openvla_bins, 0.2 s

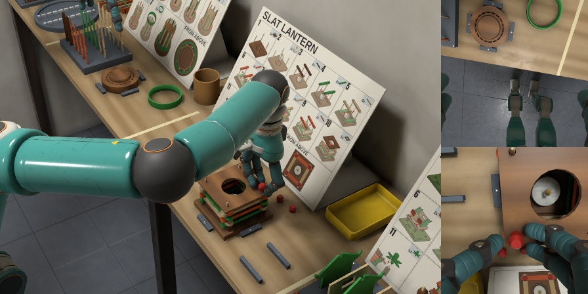R 86 76 1252, 0 76 65, -54 -55 64, 22, tips 0 -20 145, 12 19 146, -12 19 147. L -282 -317 1462, 0 77 64, 63 49 -60, 126, tips 0 75 145, 12 -74 147, -12 -74 147. Base. Camera 953, 0 -77 -64

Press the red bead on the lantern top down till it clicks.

128 122 123 128 128 128 44 128 128 128 128 128 128 128 128 128 128 128 128 128 128 128 255 128 128 128 128 128 128 128 128 128 128 128 128
